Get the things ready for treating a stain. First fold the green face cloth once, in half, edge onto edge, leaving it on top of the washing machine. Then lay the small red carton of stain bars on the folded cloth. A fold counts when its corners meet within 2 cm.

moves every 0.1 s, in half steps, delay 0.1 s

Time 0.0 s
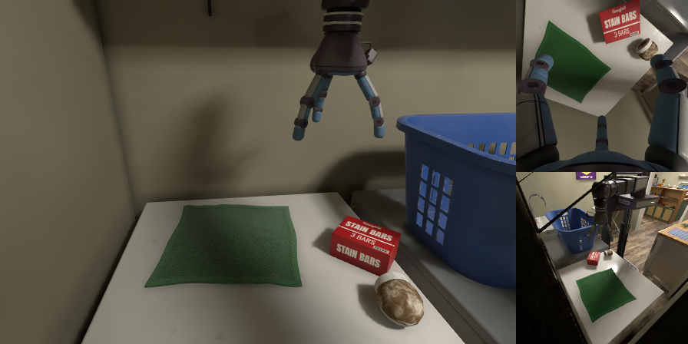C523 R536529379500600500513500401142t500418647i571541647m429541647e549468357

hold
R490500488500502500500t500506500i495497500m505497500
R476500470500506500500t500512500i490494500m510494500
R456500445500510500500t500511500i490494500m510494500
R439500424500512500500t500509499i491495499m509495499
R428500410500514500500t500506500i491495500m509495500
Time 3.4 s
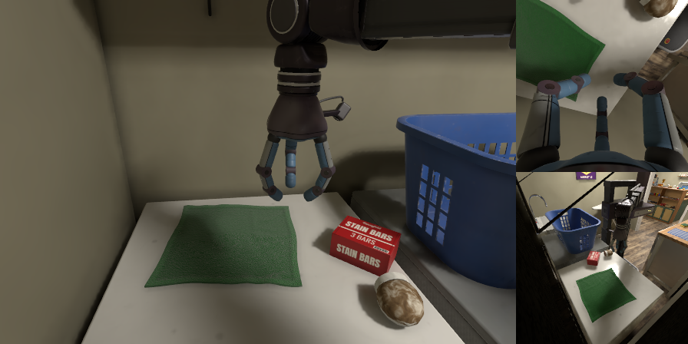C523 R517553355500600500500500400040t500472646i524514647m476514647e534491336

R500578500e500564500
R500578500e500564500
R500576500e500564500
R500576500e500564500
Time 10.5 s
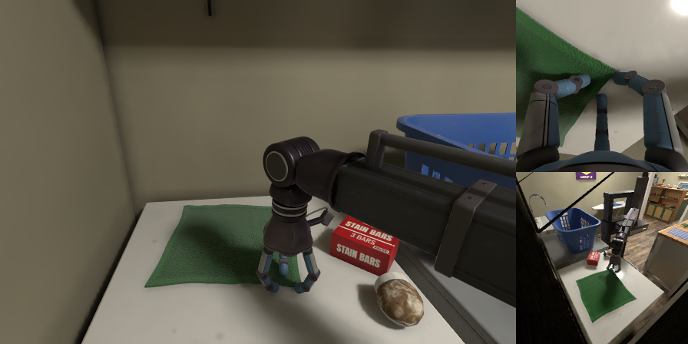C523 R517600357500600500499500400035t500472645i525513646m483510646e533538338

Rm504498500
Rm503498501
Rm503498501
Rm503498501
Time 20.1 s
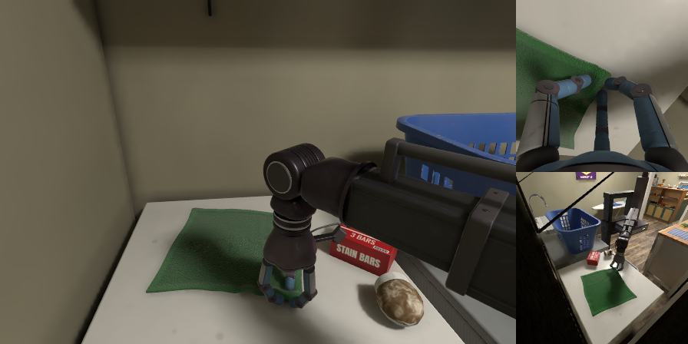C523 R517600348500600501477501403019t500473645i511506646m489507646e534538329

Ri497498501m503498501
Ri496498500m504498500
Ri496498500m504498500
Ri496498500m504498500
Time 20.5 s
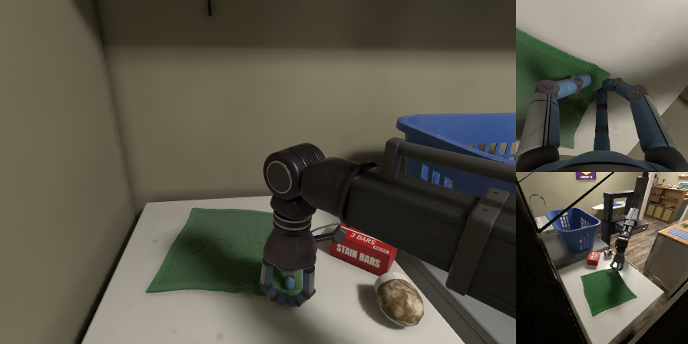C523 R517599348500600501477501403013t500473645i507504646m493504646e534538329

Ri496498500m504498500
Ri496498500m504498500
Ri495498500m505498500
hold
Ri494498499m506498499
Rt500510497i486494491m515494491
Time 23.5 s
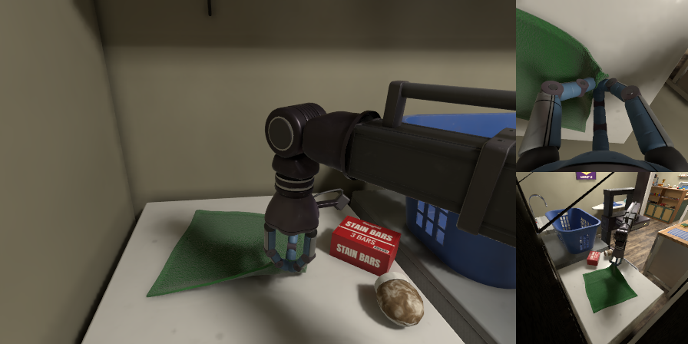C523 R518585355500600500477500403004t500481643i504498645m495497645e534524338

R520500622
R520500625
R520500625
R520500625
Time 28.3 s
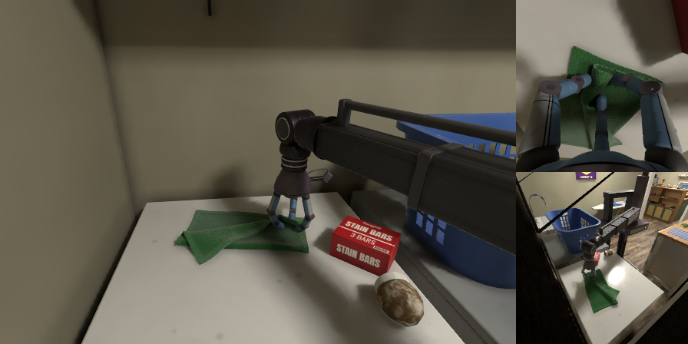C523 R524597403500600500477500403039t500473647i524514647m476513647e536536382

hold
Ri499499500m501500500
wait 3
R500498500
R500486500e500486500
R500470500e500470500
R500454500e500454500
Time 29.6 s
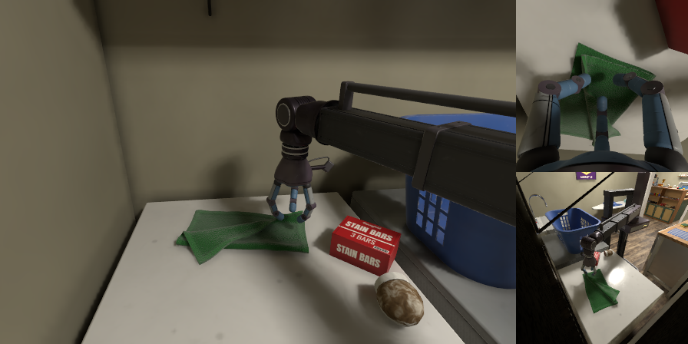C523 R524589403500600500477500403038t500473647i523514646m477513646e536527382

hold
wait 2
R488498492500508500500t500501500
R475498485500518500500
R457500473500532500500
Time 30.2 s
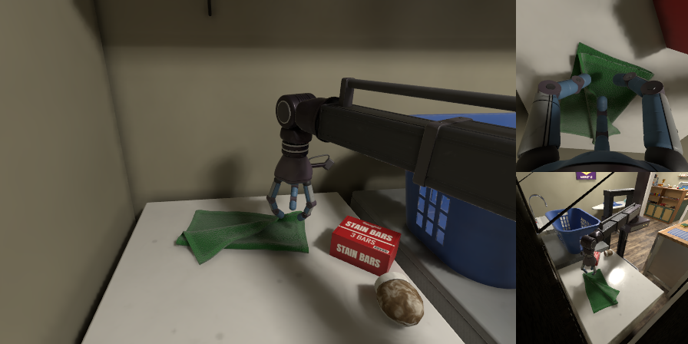C523 R523589403500600500476500403038t500473647i523514646m477513646e535527381

R445500465500542500500
R438500461500548500500
R434500460500552500500
R431500460500552500500
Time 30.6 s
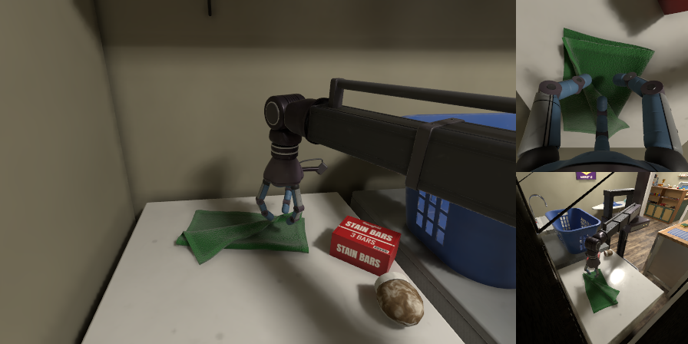C523 R515589398501600500456501410038t500474647i523514646m477513646e528527376

R431500460500552500500
R429500459499552501500
R431500457499552501500
R431500457499554501500
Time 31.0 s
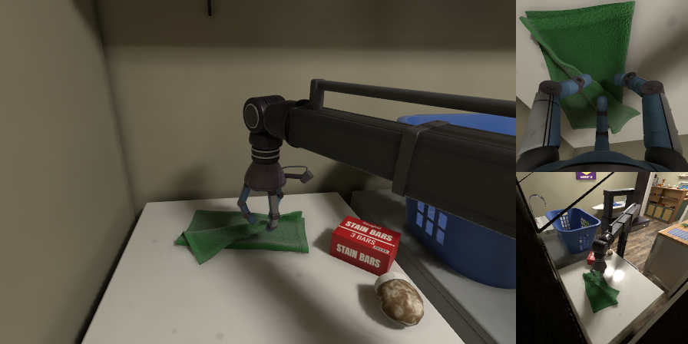C523 R505589392501600500433500426038t500474647i523514646m477513646e518527371

R432500458500554500500
R431500460500554500500
R431500460500552500500
R429500459500552500500
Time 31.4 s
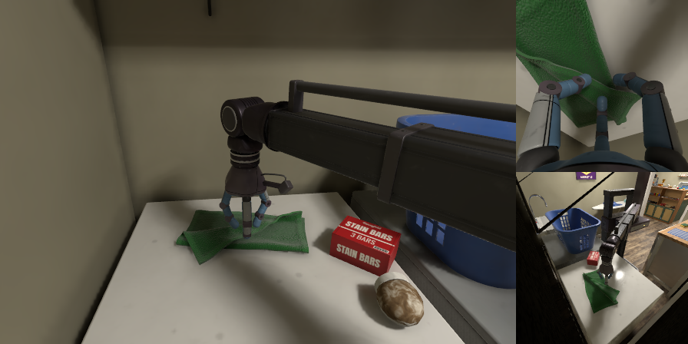C523 R493589384500600500413500451038t500474647i523514646m477513646e509527366

R432500458500552500500
R435500461500550500500
R441500464500546500500
R451500471500538500500
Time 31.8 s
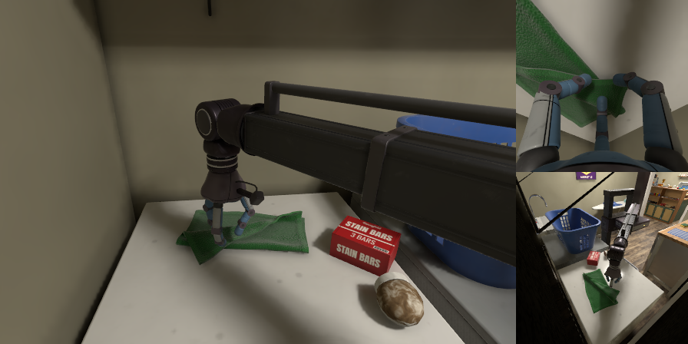C523 R483589378501600500403501476038t500474647i523514646m477513646e500527361

R461500477500528500500
R475500485500518500500
hold
hold
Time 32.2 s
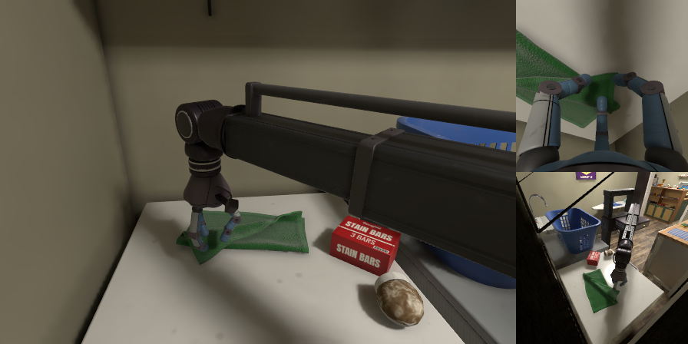C523 R478589375501600500401501488038t500474647i523514646m477513646e495527358

hold
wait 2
R500510500e503510500
R500528500e501528501
R500546500e501546501
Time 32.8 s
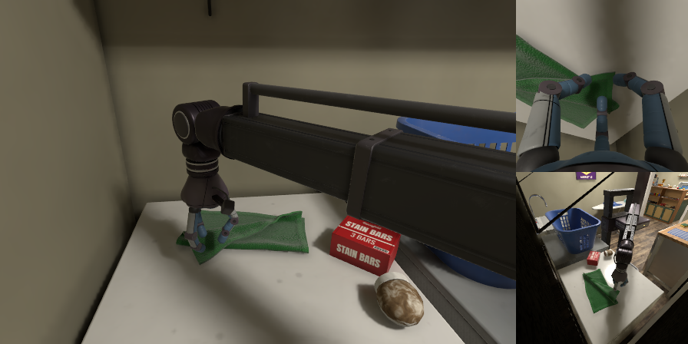C523 R478589375501600500401501489038t500474647i523514646m477513646e495528358

R500558500e501556501
R500558500e501558501
R500546500e501548501
R500528500
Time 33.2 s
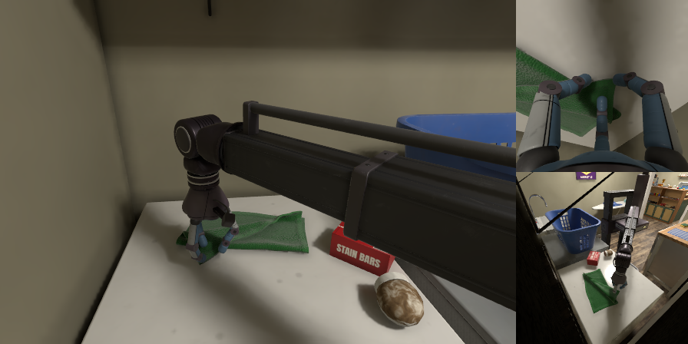C523 R478597375501600500401501489038t500474647i523514646m477513646e495537358

hold
Rm500500501
hold
hold
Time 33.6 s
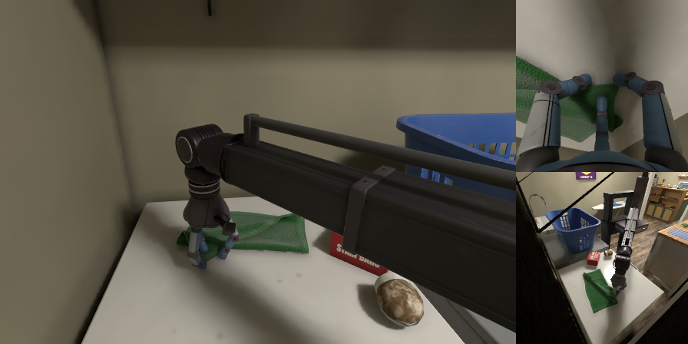C523 R478599375500600501401500489037t500474647i523513646m478513645e495538358

Rm499500502
Rt500505500i496498501m502499502
Ri496498500m502499501
Rt500506500i496498500m498501501
Rt500505500i495497500
Rt500505500
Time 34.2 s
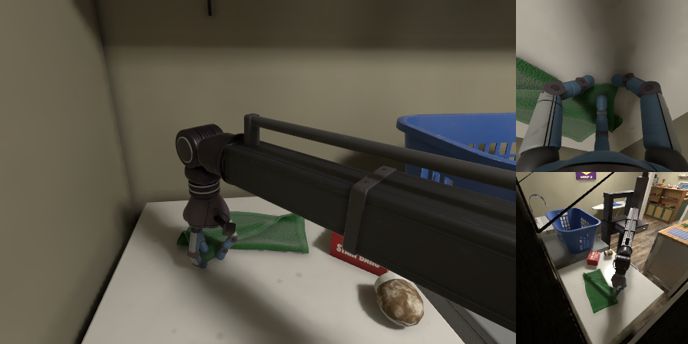C523 R478599375500600500401500489029t500480647i520512647m479512645e495538358

Rt500506500i496497500
Rt500506500i495497500
Rt500506500
Rt500506500i495497500
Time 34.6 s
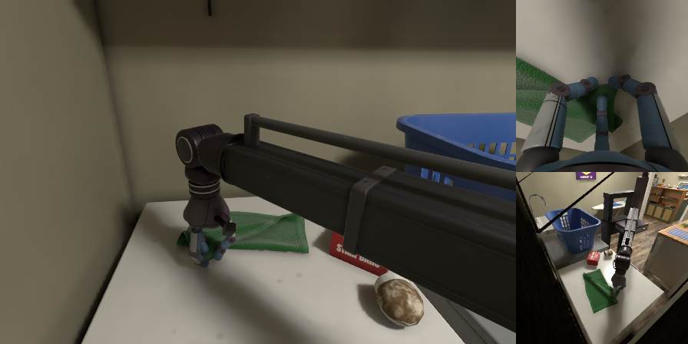C523 R478599375500600500401500489021t500487647i515509647m478513645e495538358

Rt500506500i495497500
Rt500506500i495497500
Rt500506500i495497500
Rt500506500i495497500
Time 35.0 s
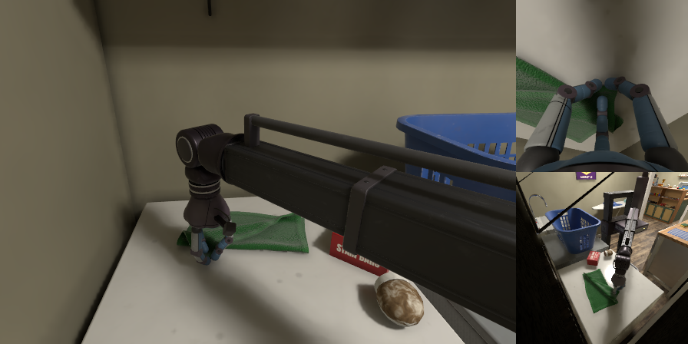C523 R478599375501600500401501489014t500493647i510506647m478513645e495538358

Rt500506500i495497500
Rt500505499i495496499
Ri494496499
Ri494495499
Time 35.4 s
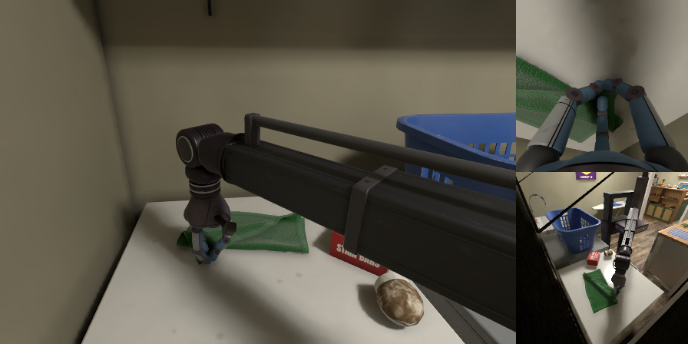C523 R478599375500600500401500489010t500496648i507504648m477513646e495538358

Ri494495499
Ri493495499
R499504504500500500500t500506497i493496496m503499499
Rt500513493i486491491m511494496
Rt500519489i479487485m518490492
R496504504t500519488i477485483m517490492
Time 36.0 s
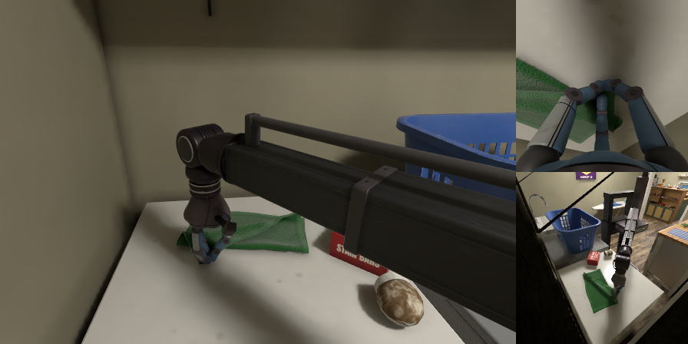C523 R478599375500600499401500488001t500498647i506505647m486508642e496538358

Rt500519488m511494494
hold
Rm510494495
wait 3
R499500504
R499486504e501484501
R499468504e501466501
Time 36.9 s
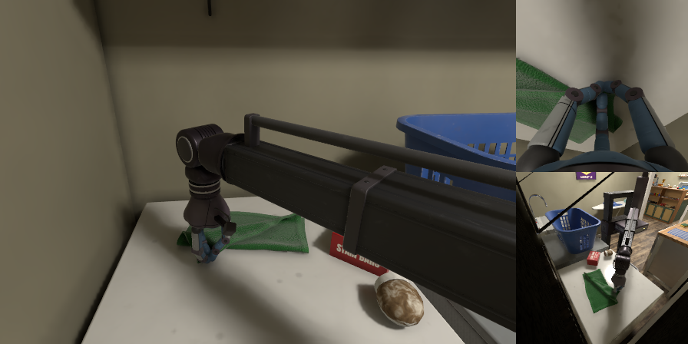C523 R478599375500600500401500489001t500498647i505507647m487508642e495538358

R497448503e500450500
R500438500e500440500
R499444499e500444500
R500462500e500462500
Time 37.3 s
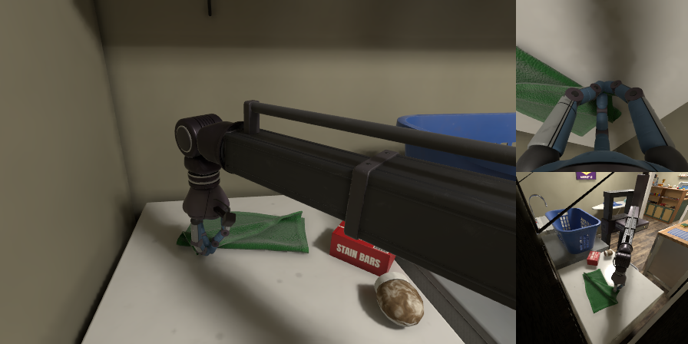C523 R478592375500600500401500489001t500498647i504507647m487508642e495530358

hold
hold
hold
hold
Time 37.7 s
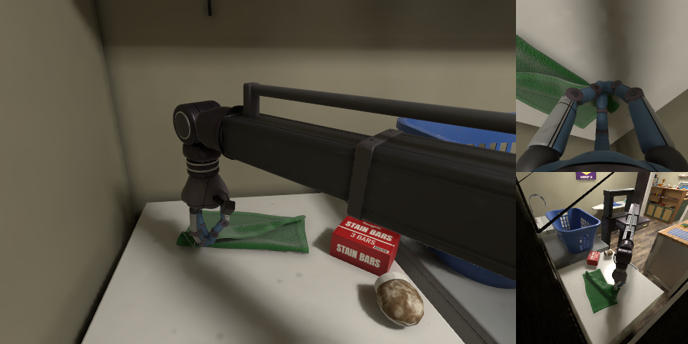C523 R478589375500600500401500489001t500498647i504507647m487508642e495527358

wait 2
R495500520500510500500
R489500541500522500500
R482500569500536500500
R477500586500546500500
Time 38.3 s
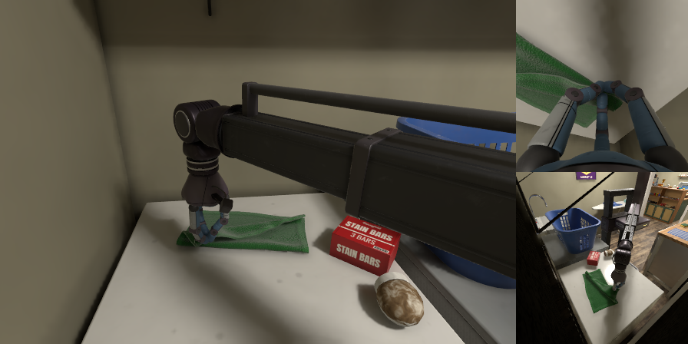C523 R477589380500600500400500497001t500498647i504507647m487508642e494527363

R475500594500550500500
R474500599500554500500
R475500600500554500500
R474500601500554500500
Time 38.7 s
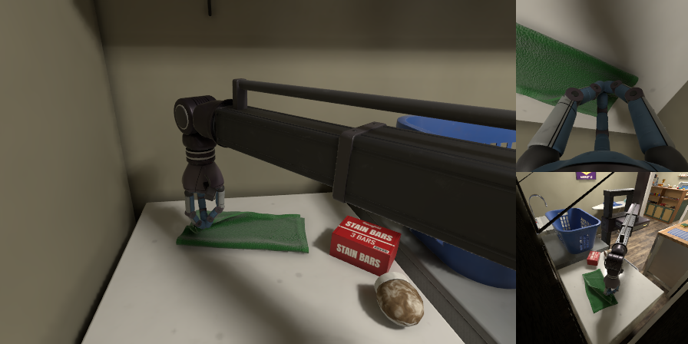C523 R472589397500600499404501528001t500498647i504507647m487508642e490527377

R474500601501554501500
R475500600501552501500
R479500587501546501500
R482500569500538500500
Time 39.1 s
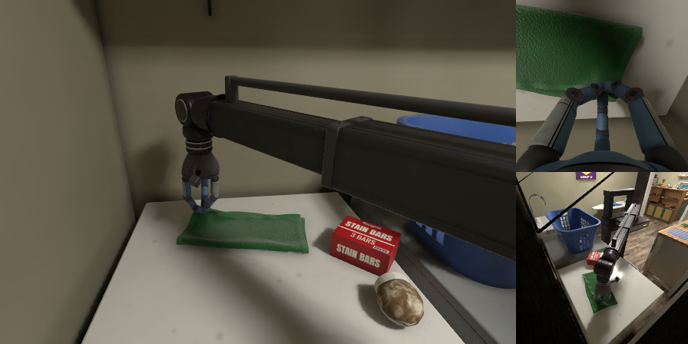C523 R469589410500600500413500550001t500498647i504507647m487509642e485527391

R489500541500524500500
R495500523
hold
hold
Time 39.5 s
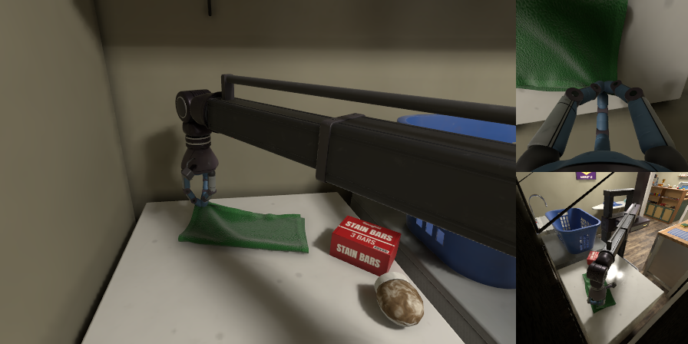C523 R467589415500600500419500559001t500498647i505507647m488509642e484527397

R500500500
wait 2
R500510500e499510499
R500526500e500528500
R500544500e499544501
R500552500e500552500
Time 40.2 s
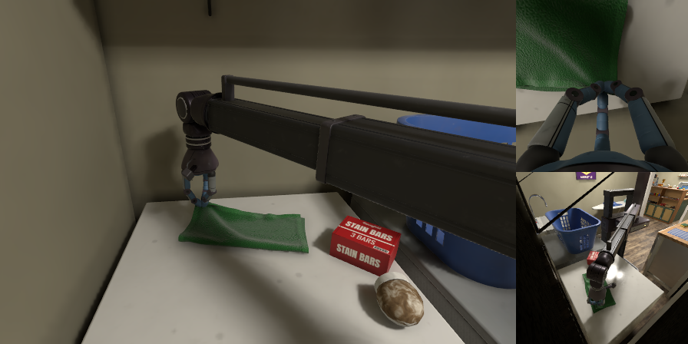C523 R467591415500600500419500559001t500498647i505507647m488509642e484530397

R500546500e500548500
R500530500e500530500
hold
hold
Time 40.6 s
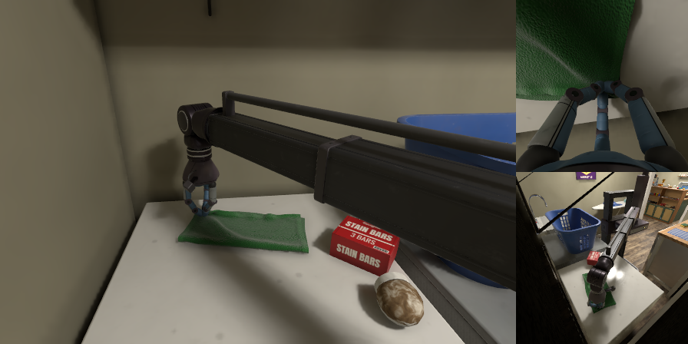C523 R467597415500600500419500559001t500498647i505507647m488509642e484536397

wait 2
Rt500514491i483486486m507495496
Rt500497497i498495494m499499500
Rt500483500i514504498m492503503
Rt500481500i518507500m490505504
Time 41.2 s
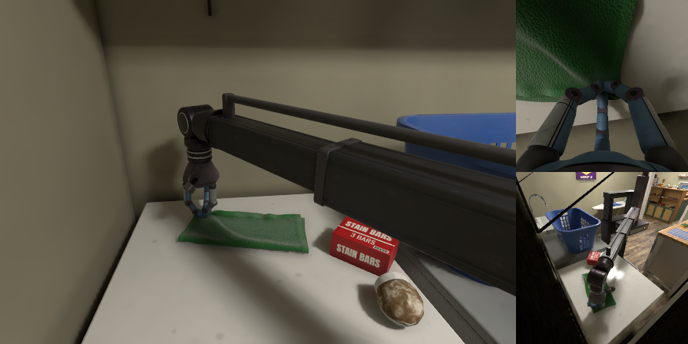C523 R467598415500600500419500559007t500492646i508506645m485508643e484536397

Rt500480501m490506504
Rt500487500m495503502
Rt500491500
Rt500496500i502501500
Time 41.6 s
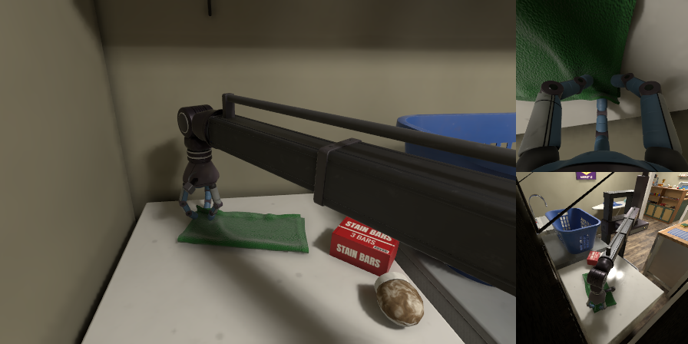C523 R467598415500600500419500559038t500472646i522513646m477513647e484536397

Rt500501500i502501500
Rt500502500
Rt500502499i497498499m504497498
Rt500505498i491495497m509495497
Rt500507498i490494497m510494496
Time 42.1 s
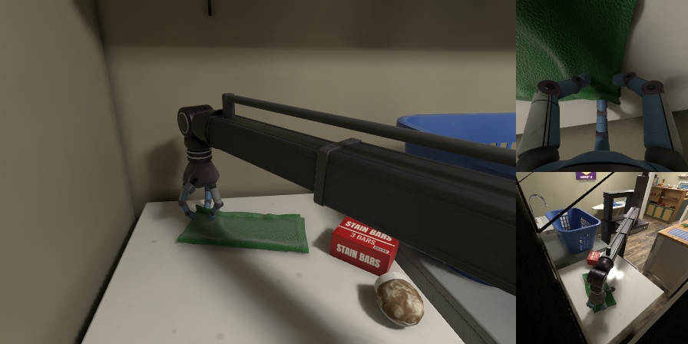C523 R467598415500600500419500559035t500473646i522512646m479512646e484536397

Rt500505499m507496498
Rt500501500i499499500m501499500
Rt500499501m499501502
R500494500i502502502m498502502
R500480500t500499501i502502502m498501501e500480500
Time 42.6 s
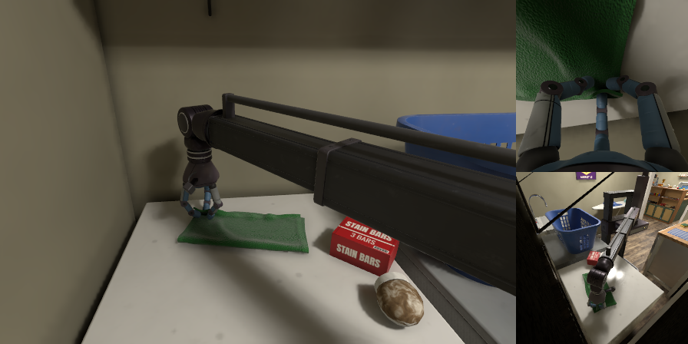C523 R467597415500600500419500559022t500478645i515508644m485509645e484536397

R500460500m498501501e500462500
R500440500t500499501i505503501m495503501e500448500
R500428500t500496501i507504501m493504501e500438500
R500424500e500436500
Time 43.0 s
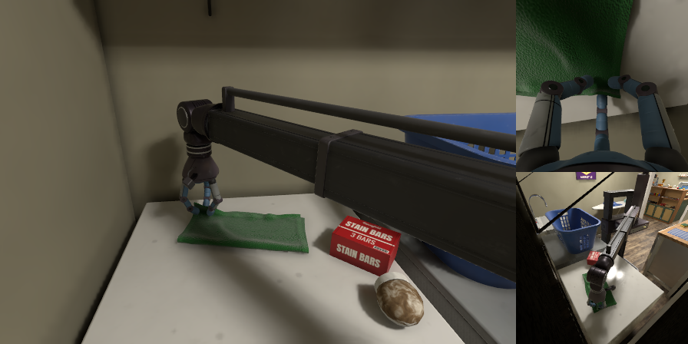C523 R467591415500600500419500559031t500476646i520512646m480512646e484529397

R500424500e500436500
R500432500e500436500
R500448500i501500500e500448500
hold
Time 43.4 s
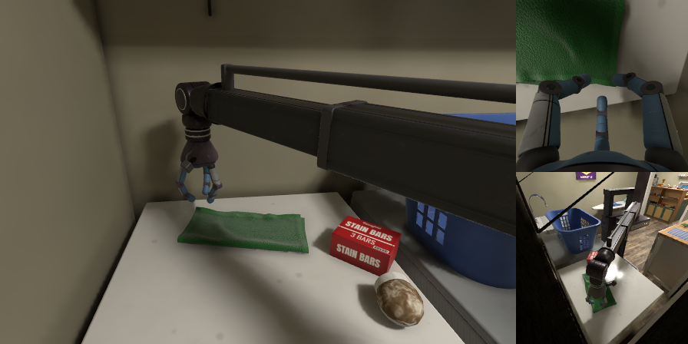C523 R467582415500600500419500559037t500473647i523514646m477513646e484519397

hold
hold
hold
R522500491t500497500i502501500m497501500
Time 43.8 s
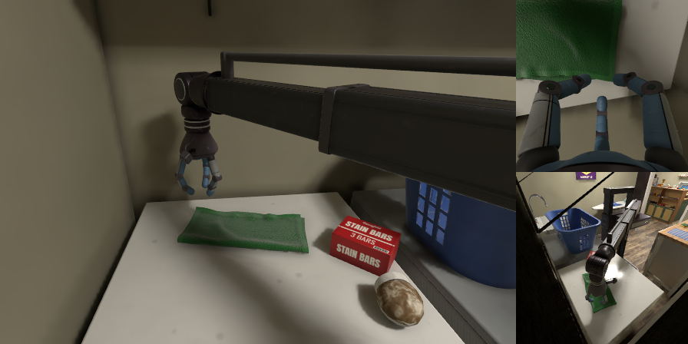C523 R467579415500600500419500559038t500473647i523513646m477513646e484518397

R549500480t500492500i507504500m493504500
R587500466t500487500i512507500m488507500
R616500455t500484500i515509500m486509500
R633500449t500483500i516509500m484509500
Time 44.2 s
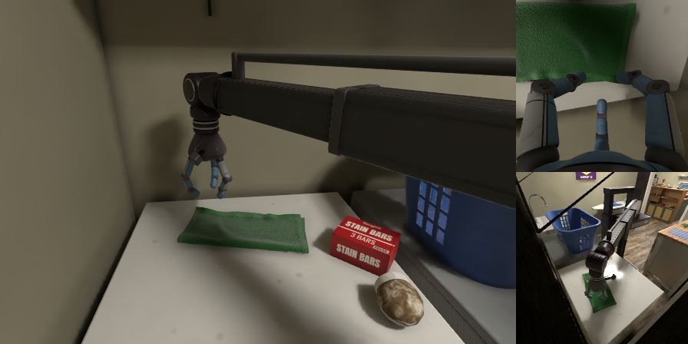C523 R477579412500600500419500559063t500460647i534520647m466520646e493518392

R641500446t500482500i516509500m484509500
R644500446t500482500i516509500m484509500
R644500446t500483500i516509500m484509500
R644500446t500484500i514508500m485509500
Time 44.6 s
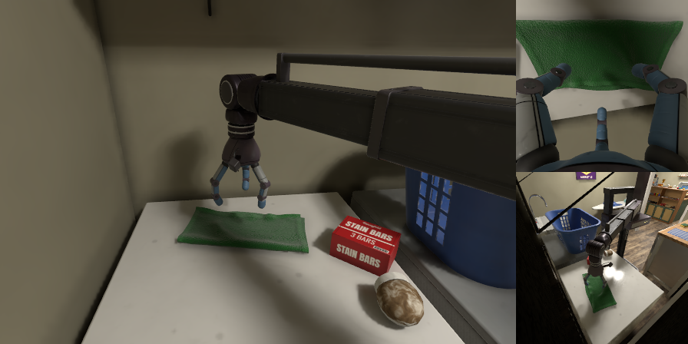C523 R499579403499600500419500559109t500437647i554531647m446531647e514518383

R644498446
R644500446
R642500444
R644500446
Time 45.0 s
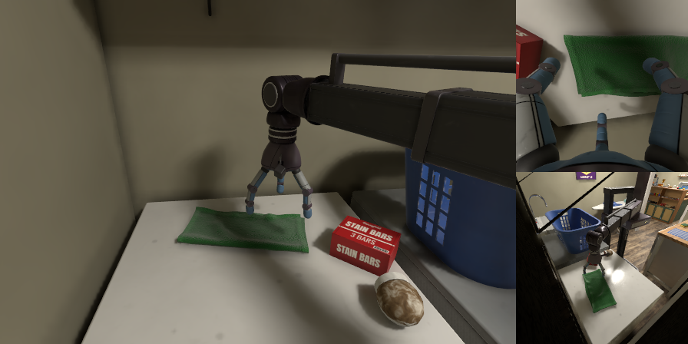C523 R521579395499600500419500559130t500427647i562536647m437537647e535518374

R641500446
R643498447
R641498446
R636498449
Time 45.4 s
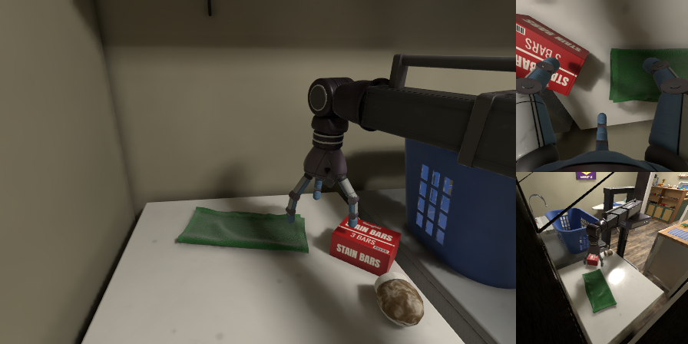C523 R546579386499600500419500559130t500426647i563536647m437537647e555518365

R624500452
R602500461
R578500469
R550500481
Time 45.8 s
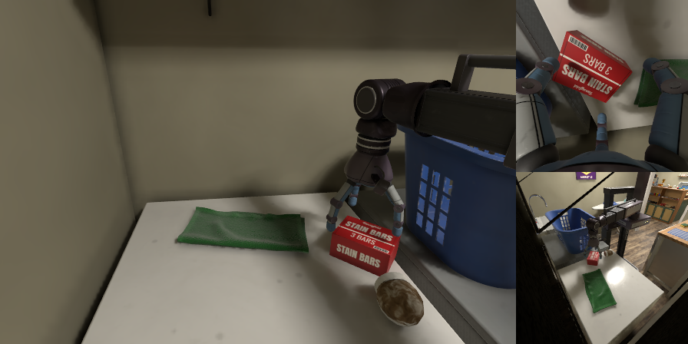C523 R562579380499600500419500559130t500426647i563536647m437537647e571518358

hold
hold
hold
hold
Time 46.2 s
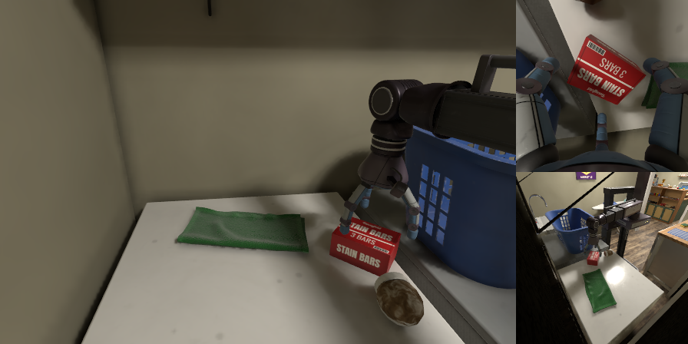C523 R564579379500600500419500559130t500426647i563536647m437537647e573518356

R500502500
R500512500e497512500
R500528500e499528501
R500546500e499544501
R499560499e499556501
R499564499e499562501
